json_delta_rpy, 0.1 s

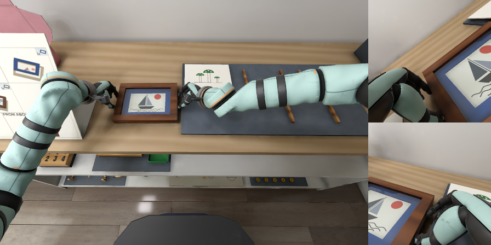R 563 17 784, 2 62 -78, 100 0 2, 22, tips 10 15 105, 12 64 105, 5 36 62. L 558 242 785, 2 -20 -98, -100 -3 -2, 23, tips 11 -15 105, 12 -64 105, 5 -37 63. Base. Head 0 46. Camera 195 1 1255, 51 0 -86, 0 -100 0

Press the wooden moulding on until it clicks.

{"right": {"grip": 0.27, "thumb": {"thumb_x": 1.0, "thumb_y": 0.0, "thumb_z": 0.1}}}
